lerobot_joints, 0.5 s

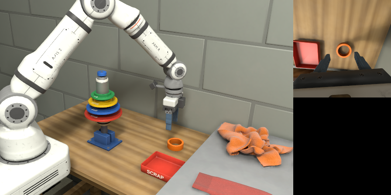R joints 34 35 101 0 44 46, 516 -302 112, 1 0 -100, 98 18 1, 69. Torso joints 402. Camera -396 -773 643, 77 50 -38, 55 -83 2
{"j1.pos": 33.6, "j2.pos": 35.4, "j3.pos": 100.8, "j4.pos": 0.3, "j5.pos": 43.5, "j6.pos": 45.6, "grip.pos": 63, "t1.pos": 402.2}

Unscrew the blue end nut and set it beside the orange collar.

{"j1.pos": 29.2, "j2.pos": 19.0, "j3.pos": 109.0, "j4.pos": 0.2, "j5.pos": 52.2, "j6.pos": 55.2, "grip.pos": 52, "t1.pos": 402.2}
